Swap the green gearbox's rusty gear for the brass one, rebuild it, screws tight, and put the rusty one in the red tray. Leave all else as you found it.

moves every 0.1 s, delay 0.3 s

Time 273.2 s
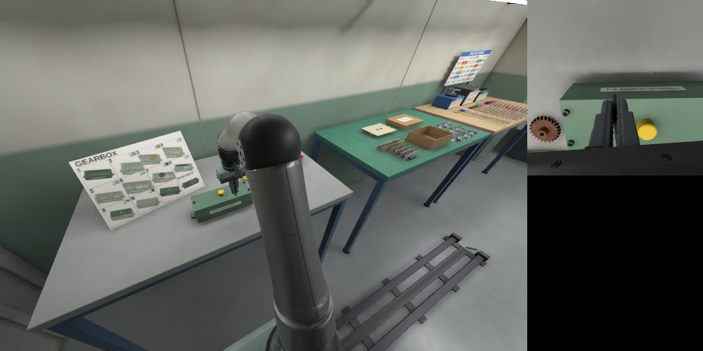C538 R472634389499600500416500445004e505539314

R450499495500474500500
R452499495500475500500
R457500495500478501500
R471505497500481501500
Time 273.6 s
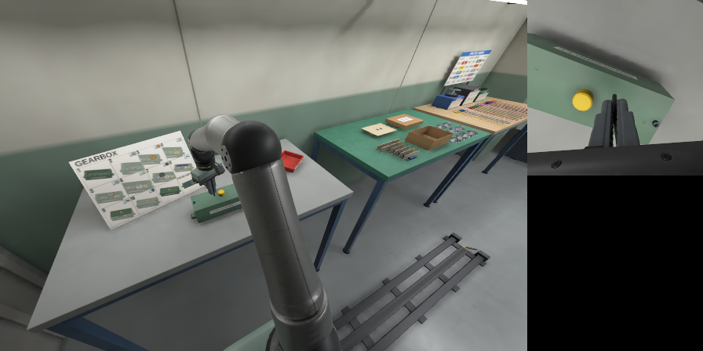C538 R449633387500600500444500417004e498543317

R483509498500485500500
R493507499500492500500
hold
R501500500
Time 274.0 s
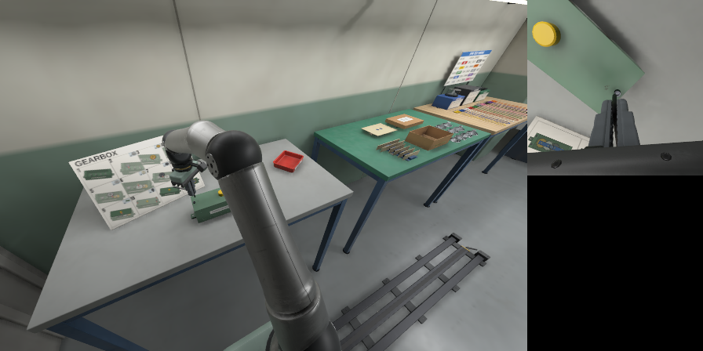C538 R431634385500600500476500403004e491549321

hold
hold
R500502500
R500505500
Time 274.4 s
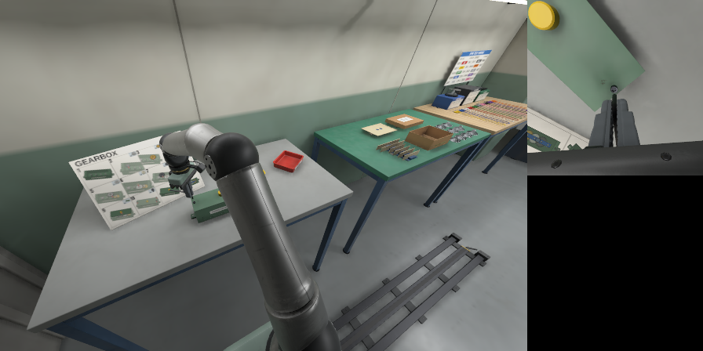C538 R429635384500600500483500401004e489550322

R500506500
R500506500501500500500
R500506500
R500505500
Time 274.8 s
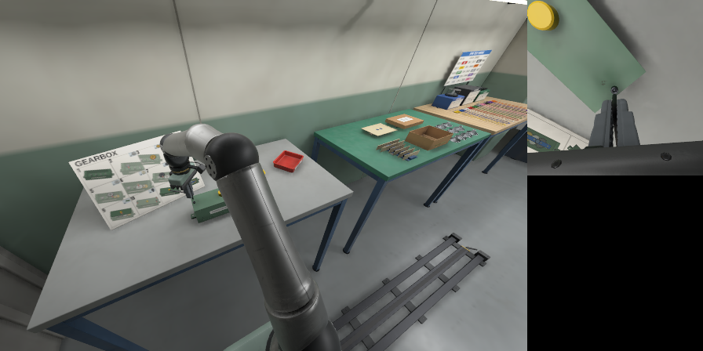C538 R429637384500600500483500401004e489551323

R500505501
R500505500
R500506500
R500506500
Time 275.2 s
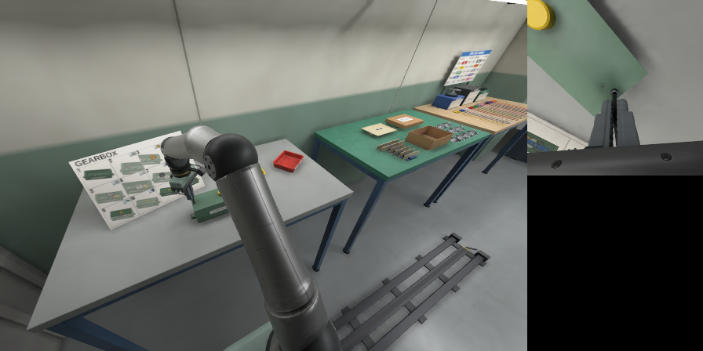C538 R429639384500600500483500401004e489551323

R500506501
R500505501
R500500500
hold
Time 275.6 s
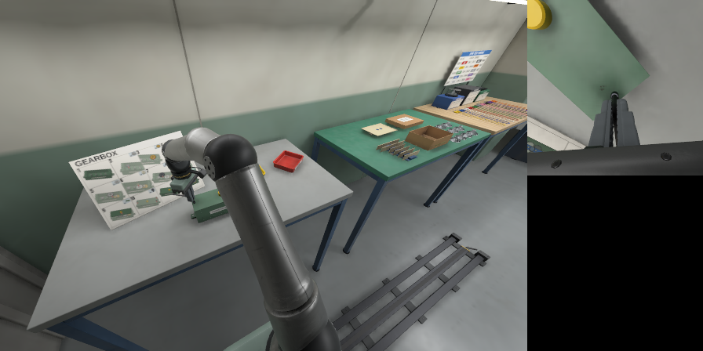C538 R429641384500600500483500401004e489552323

hold
hold
hold
hold
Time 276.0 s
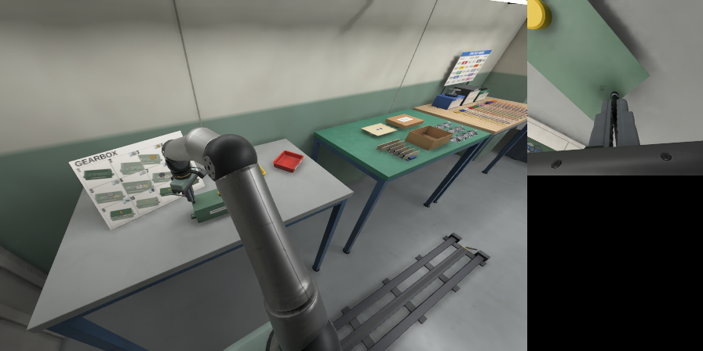C538 R429641384500600500483500401004e489552323

R501501502500523500500
R501501503500547500500
R502501503500554500500
R502501503500554500500
R503501502500554500500
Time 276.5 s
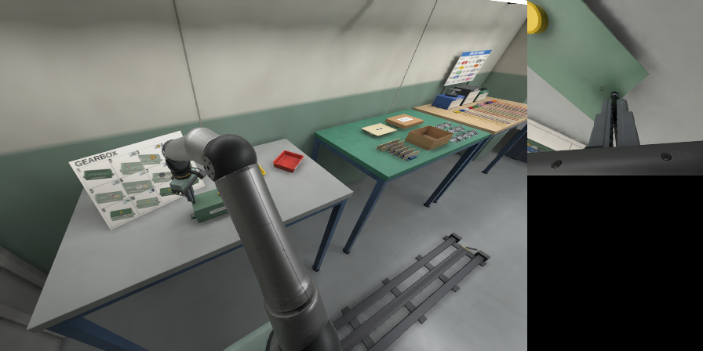C538 R429641385500600500469500405004e488552323

R503501502500554500500
R503501501500555500500
R503501500500553500500
R502501500501543500500
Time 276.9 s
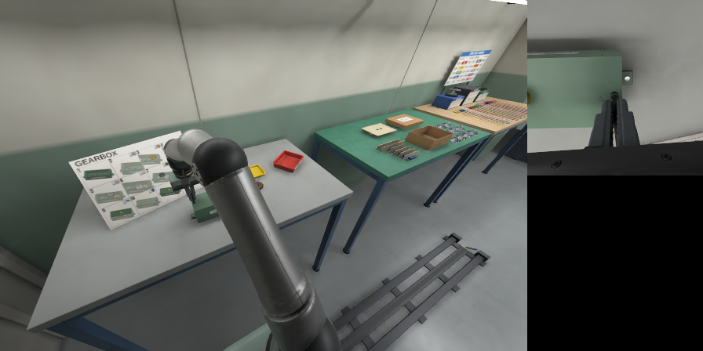C538 R430641386500600500409500459004e484552320

R502501500501532500500
R501501500500528500500
R501501500500527500500
R501500500500527500500
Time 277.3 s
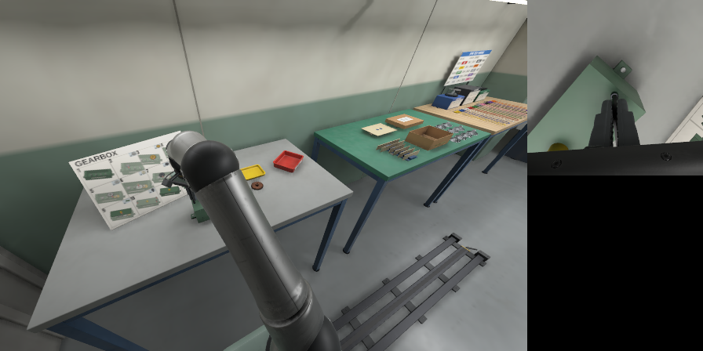C538 R432641386500600500406500534004e480551316

R501500499500527500500
R501500499501527500500
R501500499501526500500
R500500500500520500500
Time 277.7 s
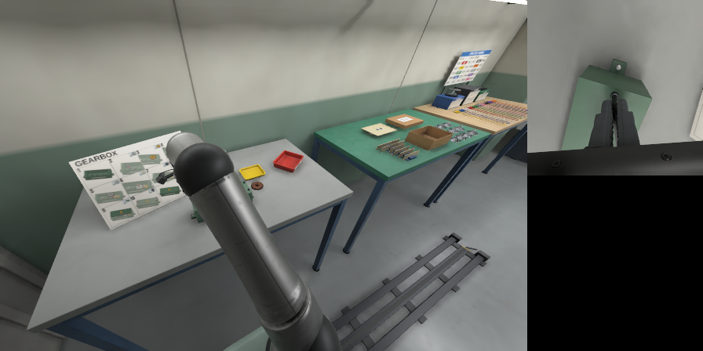C538 R432641386500600500428500569004e478551314

R500500500500514500500
R500500500501511500500
R500500500500496500500
hold
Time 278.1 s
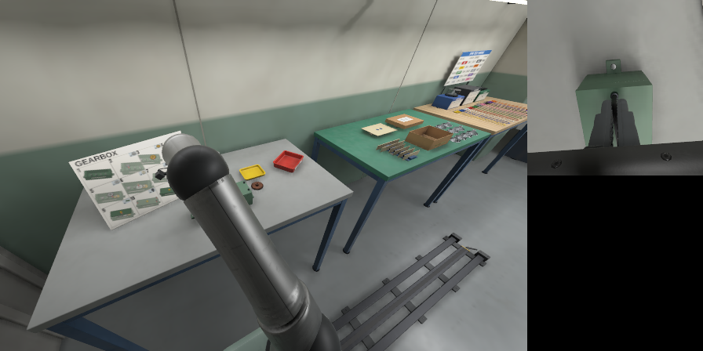C538 R433641385500600500457500590005e476551312

hold
hold
hold
R500500500500511500500
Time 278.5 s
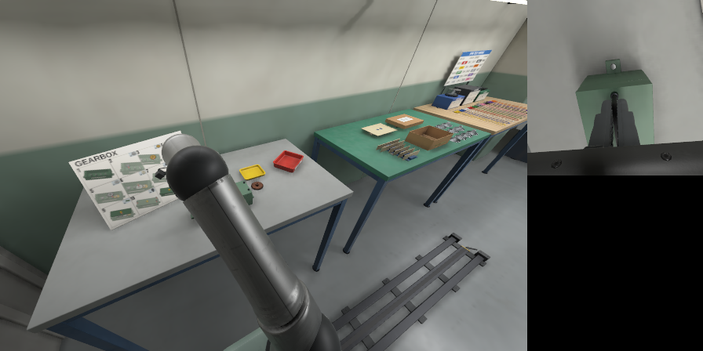C538 R433641385500600500458500591005e476551312

R499500499500521500500
R499500499500516500500
hold
hold
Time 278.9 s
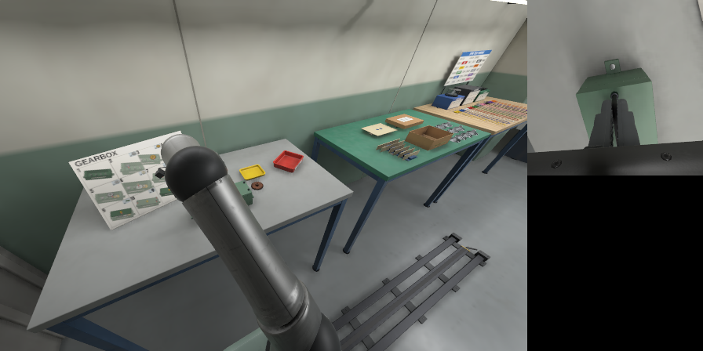C538 R433641385500600500468500595005e476552312

R499500501501495500500
R499498501501490500500
R501489502500491501500
R505480504500490501500
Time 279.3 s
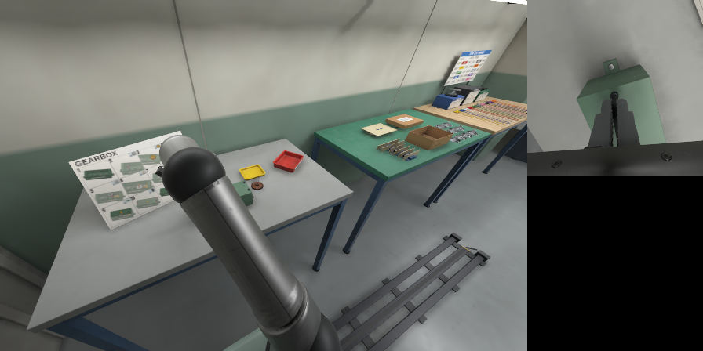C538 R433641385500600500475501597005e475552311

R518481513500476500500
R531489522500460500500
R539495528500452500500
R540497528500449500500
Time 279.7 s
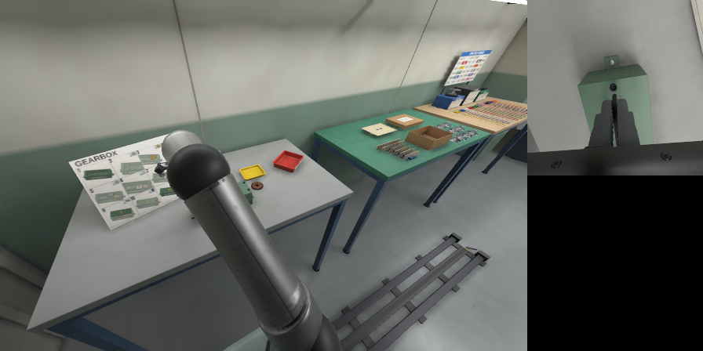C538 R434636386500600500458500591004e477550311

R540499529500448500500
R541499529500447500500
R541499528500447500500
R540498529500448499500
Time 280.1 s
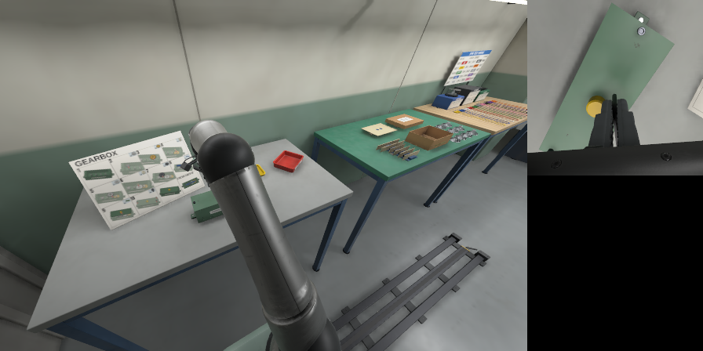C538 R451634398500600500408500538004e488549319

R539498528500450499500
R535500525500452500500
R525505518500459500500
R514510511501467500500
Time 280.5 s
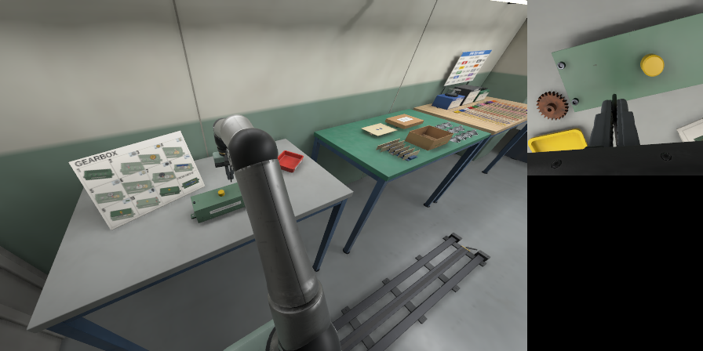C538 R469633411500600500408500461004e499551328

R506508504501481500500
R502502500500494500500
hold
R499500500500500500500
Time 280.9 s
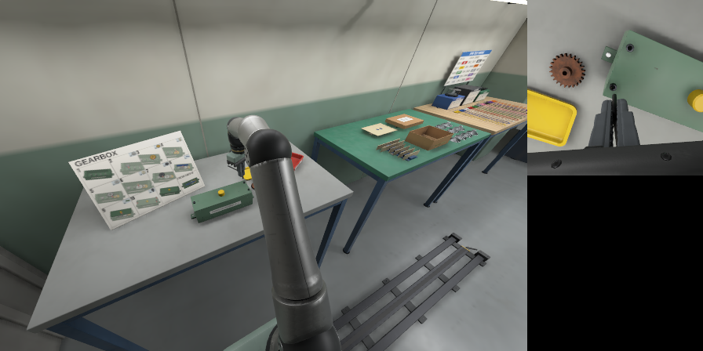C538 R479635418500600500444500417004e506554335

hold
R500502500
R500505500500499500500
R500506500
R500506500
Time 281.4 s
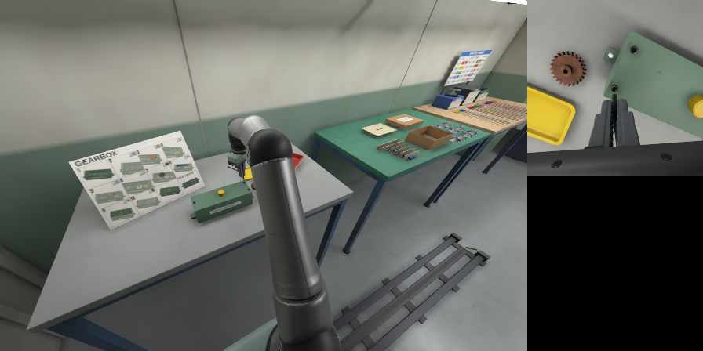C538 R479636418500600500445500416004e507554335

R500506500
R500506500
R500505500
R500505500
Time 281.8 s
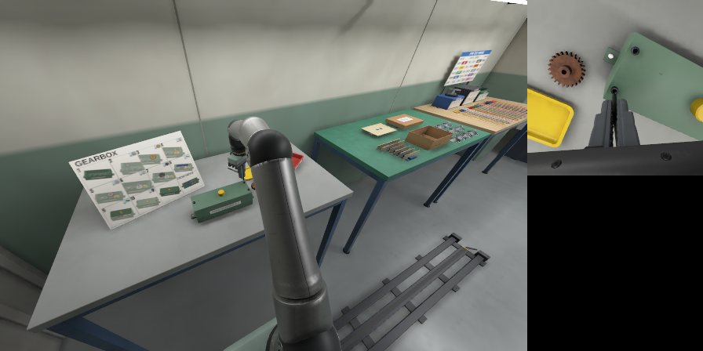C538 R479638418500600500446500416004e507555335

R500506500
R500506500
R499507500
R500500500
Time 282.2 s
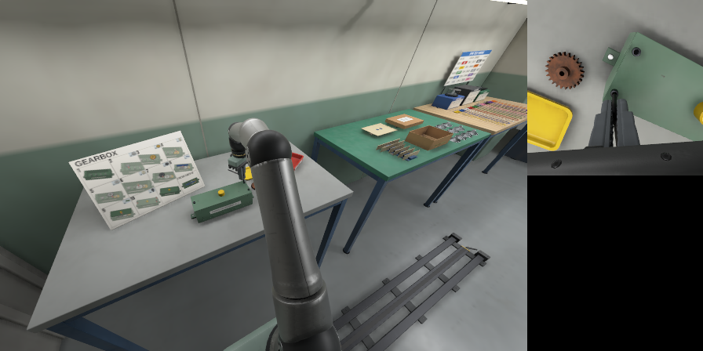C538 R479640418500600500446500416004e507555336

hold
hold
hold
hold
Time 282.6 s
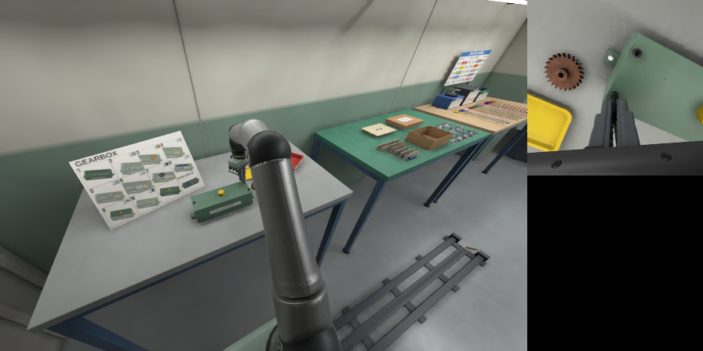C538 R479641418500600500446500416004e507556336

hold
R499500501500503500500
R500500501500523500500
R501501502500544501500
R502501502500553501500
R502501502500554500500
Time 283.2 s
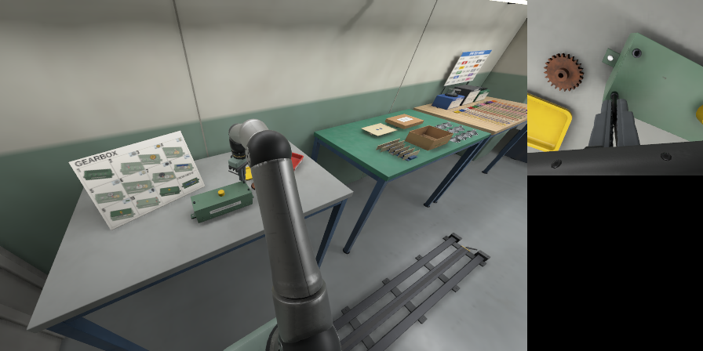C538 R479641418500600500445500417004e506556336

R502501501500554499500
R502501500500554500500
R502501499500554500500
R502501499500553500500
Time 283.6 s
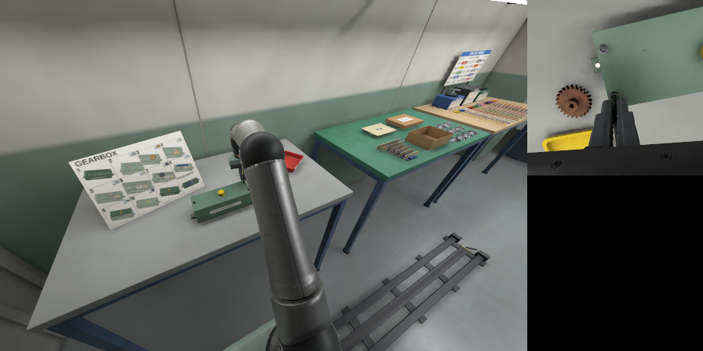C538 R480641419500600500403500476004e502556335

R501501499500543500500
R500501499501533500500
R499501499501528500500
R499501499500527501500
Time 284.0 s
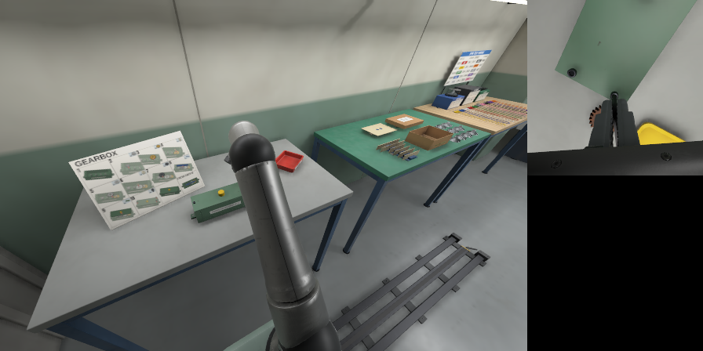C538 R482641418500600500417500555004e497556334

R499501499500527501500
R499501499500527500500
R499501499500527500500
R498501499500526501500
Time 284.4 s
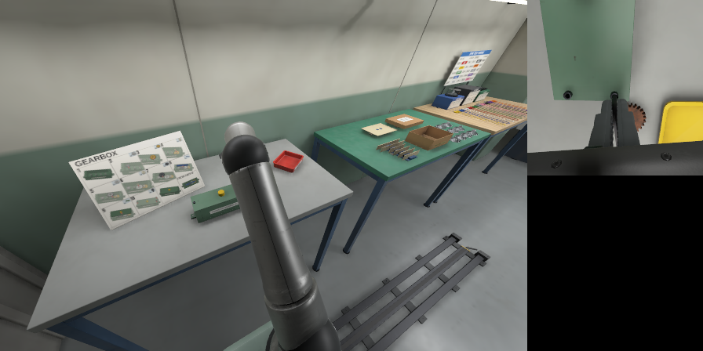C538 R482641418500600500451500587004e494556332

R498501500500520501500
R500500501500496500500
R500500501
hold
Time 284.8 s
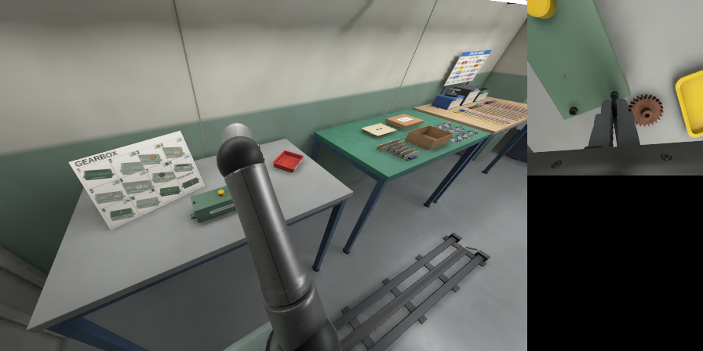C538 R483641417500600500488500599005e492557331

hold
hold
R499500500500511500500
R499501499500522500500
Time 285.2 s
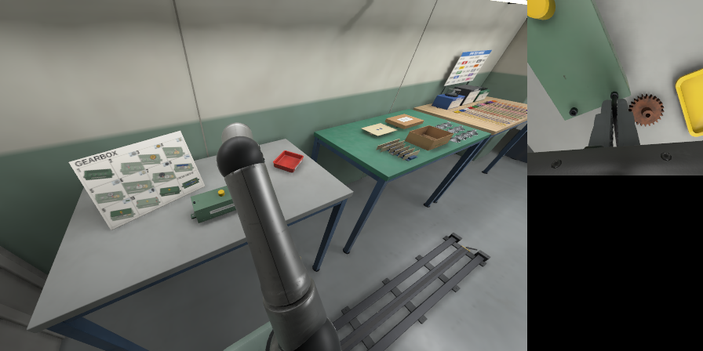C538 R483641417500600500485500599004e492557331

R498501499500522500500
R499501500500519500500
R499501500501511500500
R499501500501505500500
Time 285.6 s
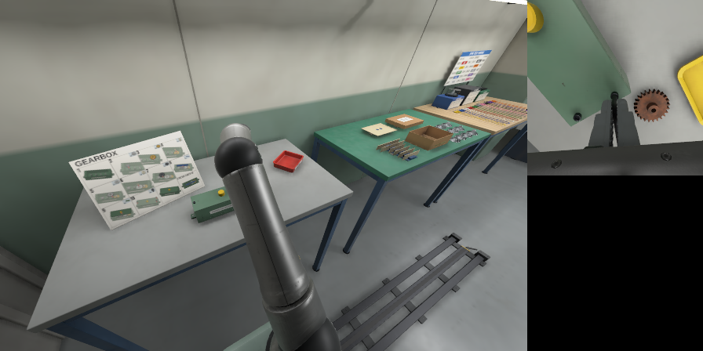C538 R483641417500600499505501600005e491557331

hold
hold
R499500501500495500500
R499498501500487500500
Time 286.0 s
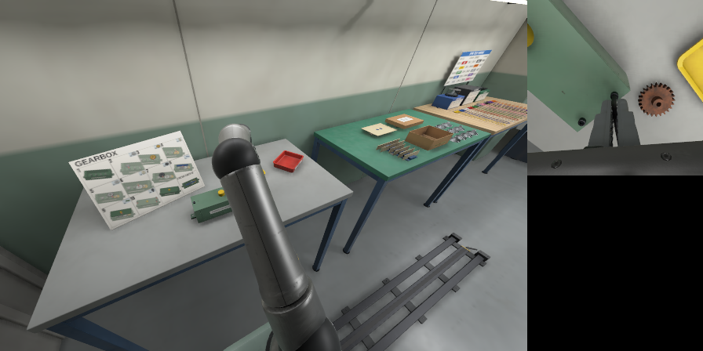C538 R482641416500600499517501599005e490557330

R499490499501481501500
R500482497501475501500
R502484493500462500500
R503490491499449500500
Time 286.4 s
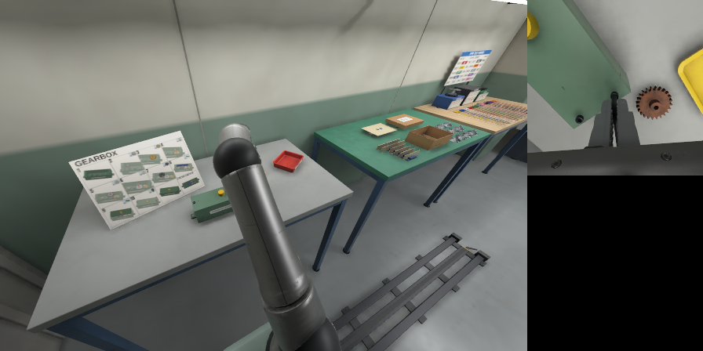C538 R483641416501600499504501600005e490557331

R503494490499444500500
R503497490500443500500
R502498490500443500500
R502497490500443500500
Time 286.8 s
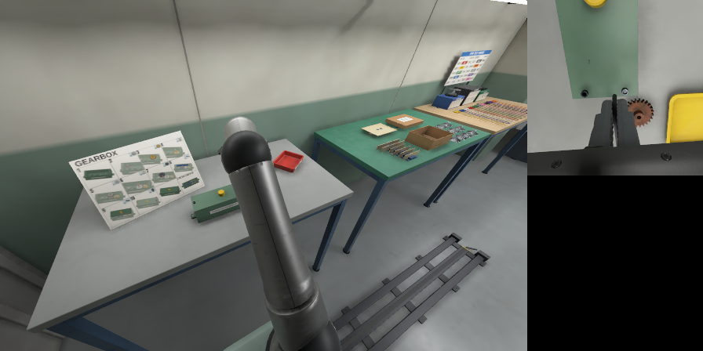C538 R483635413500600500443500582004e496552328

R502497490500442500500
R503498490499442500500
R503499490499443500500
R502500492500443500500
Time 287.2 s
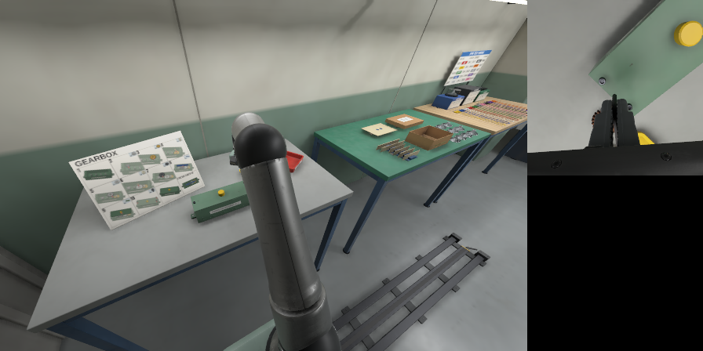C538 R484634409500600500400500509004e502547325

R501502494500442500500
R501504496500443500500
R501505498500448500500
R500504499500456500500
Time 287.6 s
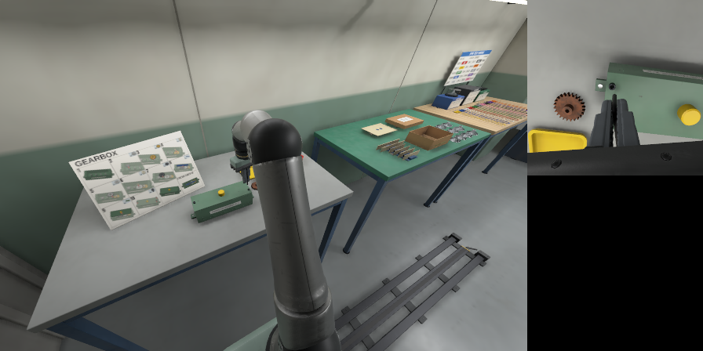C538 R485633405500600500430500429004e509544324

R500503500500474500500
R500501500500491500500
hold
hold
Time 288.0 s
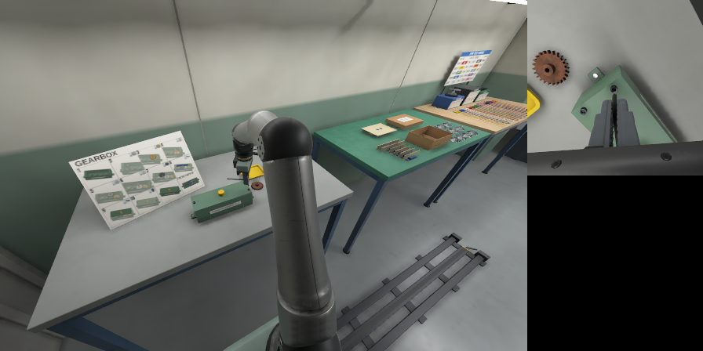C538 R485635404500600500494500400004e514544325

R500502500
R500504500500499500500
R500505500500498500500
R500506500
R500506500500499501500
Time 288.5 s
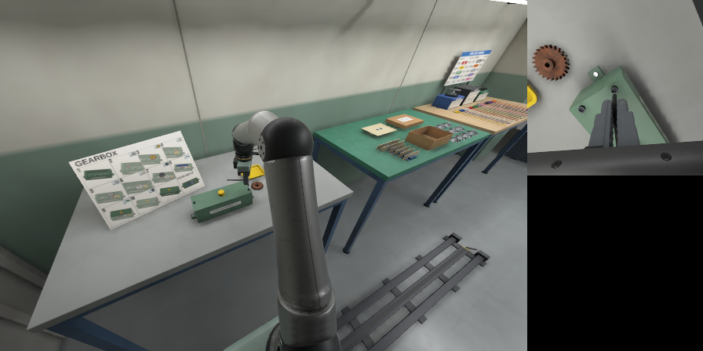C538 R485636404500600500498500400004e514544325

R500506500500499501500
R500505500500499500500
R499505500
R500505500
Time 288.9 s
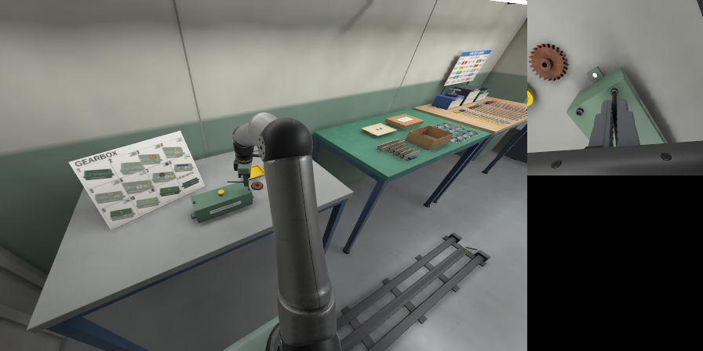C538 R485638404500600500500500400004e514545326

R500506500
R500506500
R500505500
R500500500
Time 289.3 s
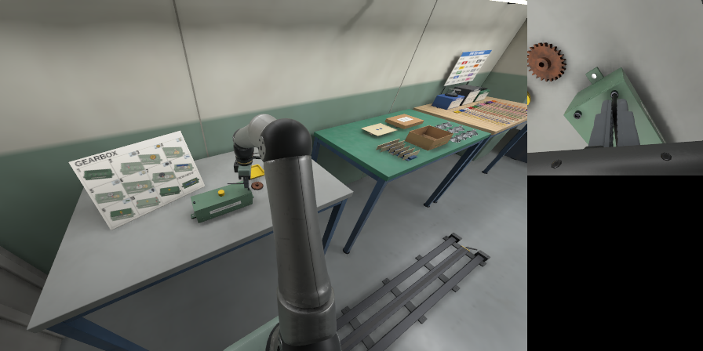C538 R485641404500600500501500400004e514546327

hold
hold
hold
hold
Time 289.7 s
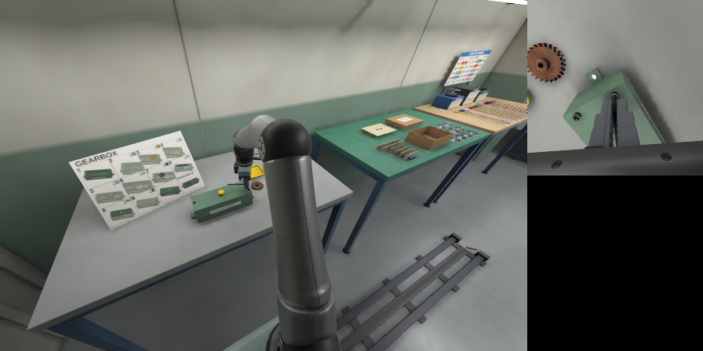C538 R485641404500600500501500400004e514546327

hold
R500500501500523500500
R500500503500547500500
R501501503500554500500
R502501503500554500500
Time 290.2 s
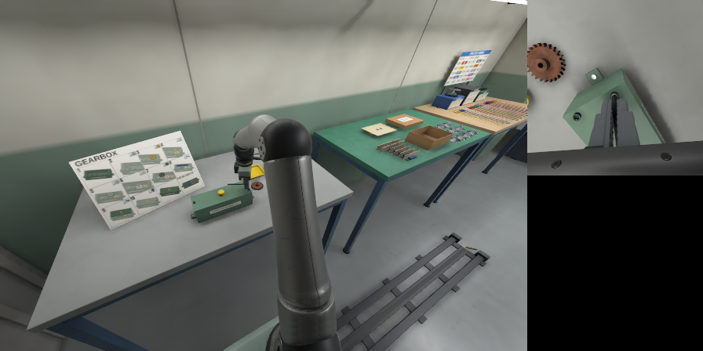C538 R485641404500600500496500400004e514546327

R502501502500555500500
R503501502500555500500
R503500501500554500500
R503500500500552500500
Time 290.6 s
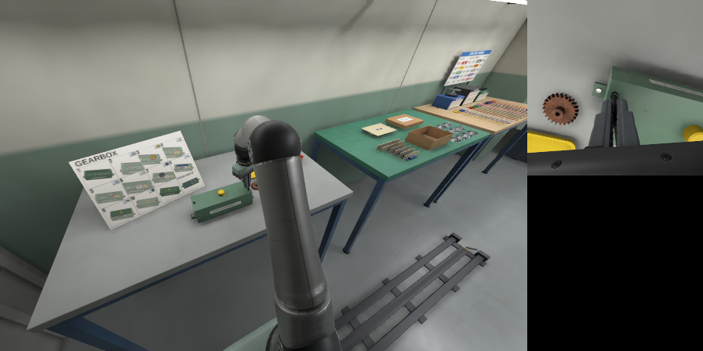C538 R486641406500600500424500435004e509546326

R502500500500543500500
R501500500500533500500
R501500499500528500500
R501500499500527500500
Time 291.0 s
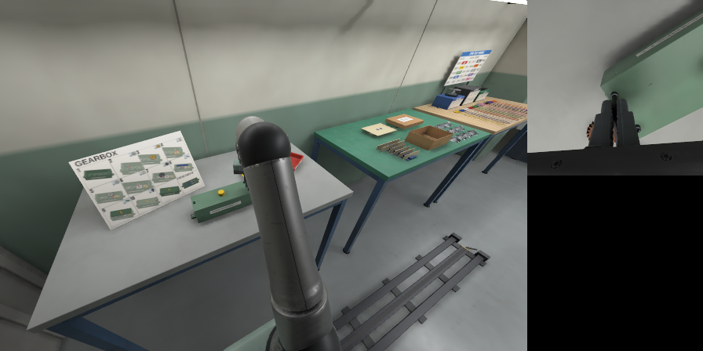C538 R487641406500600500400500509004e504546325

R501500499500527500500
R501500499500527500500
R501500499500527500500
R500500499500527500500
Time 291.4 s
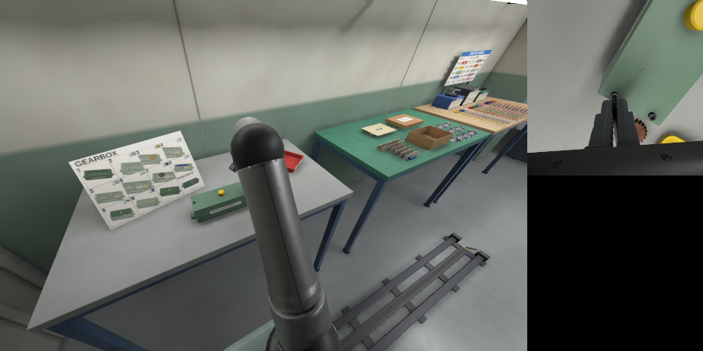C538 R488641406500600500414500551004e501547324

R500500499500527500500
R500500499500527501500
R500500499500527501500
R500500499500527500500
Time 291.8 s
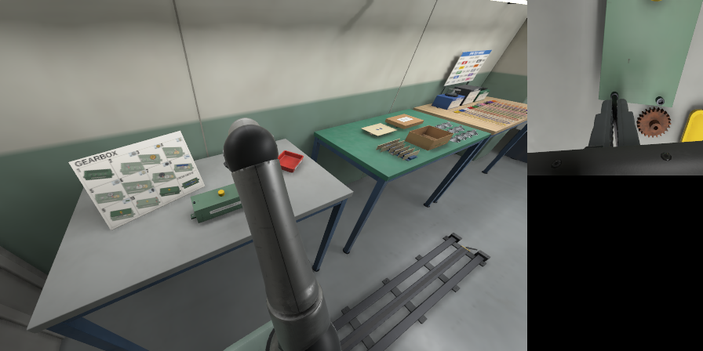C538 R488641405500600500442500582004e498547323

R500500498500528500500
R499500499500527500500
R499500499500520500500
R500500500500495500500
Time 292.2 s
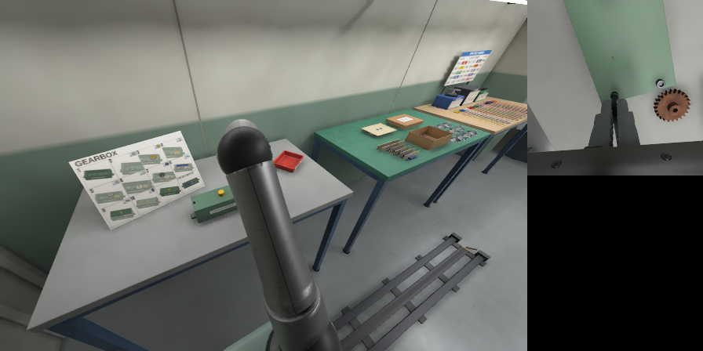C538 R489641405500600500479500598005e496547322

hold
hold
hold
hold
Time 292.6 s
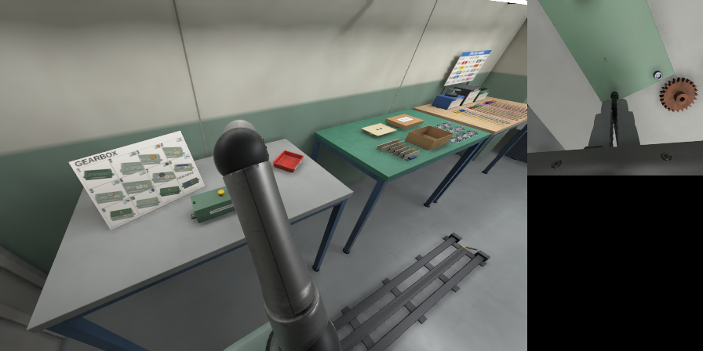C538 R489641404500600499490501600005e494548321

R500494500
R500489500
R500487500
R500489500
R500493500
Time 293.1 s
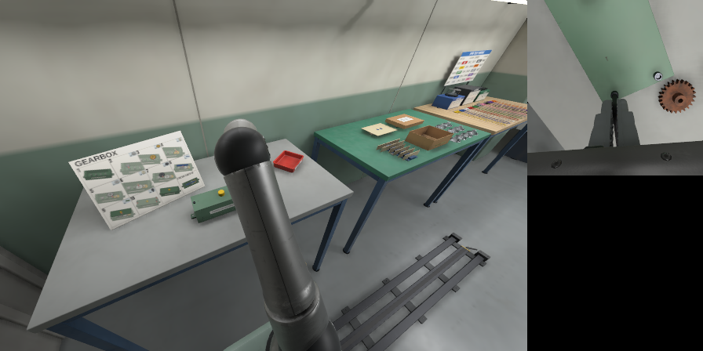C538 R489640404500600499490501599004e495547321

hold
hold
B500499500
B500493500
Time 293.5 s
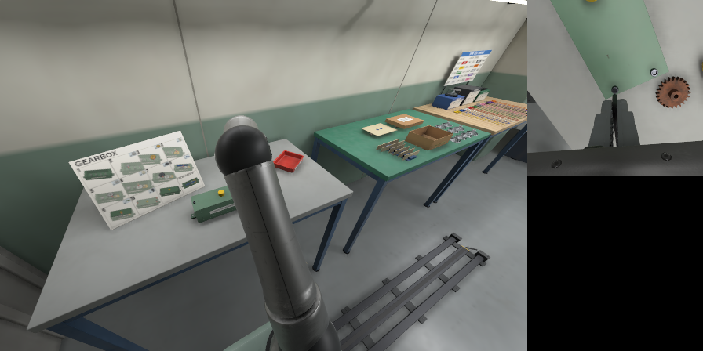C538 R489636404500600499490501599004e495546320

B500482500
B500469500
B500458500
B500449500
B500442500
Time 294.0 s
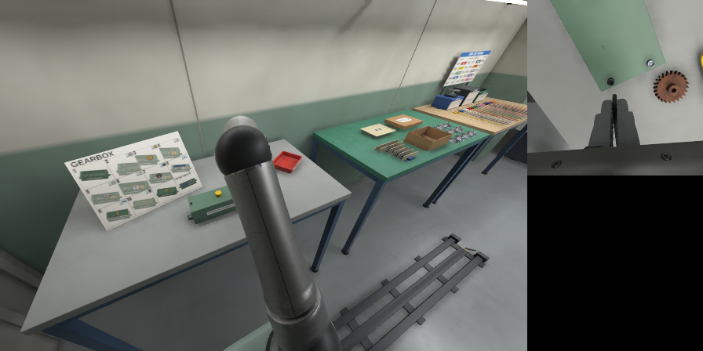C538 R489636404501600499490501599004e494546319

B500439500
B500438500
B500440500
B500444500
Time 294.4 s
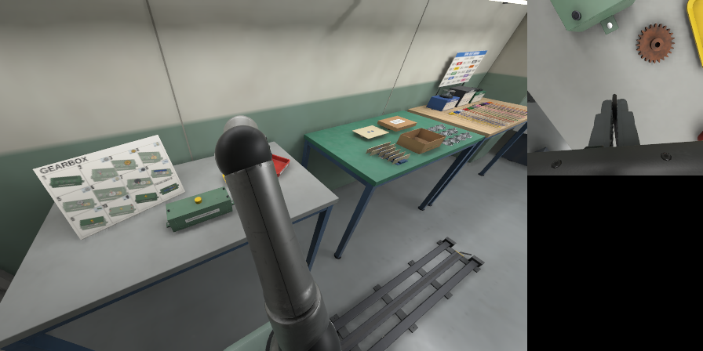C538 R489636404500600499490501599004e492546318

B500452500
B500461500
B500472500
B500485500
